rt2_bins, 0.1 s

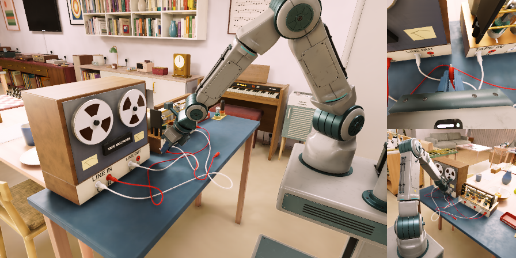R 581 210 877, 56 -1 -83, -2 -100 0, 11. Base. Camera 138 806 1264, 45 -81 -38, -87 -49 3

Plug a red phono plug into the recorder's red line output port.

0 134 140 123 127 127 130 255 128 128 128
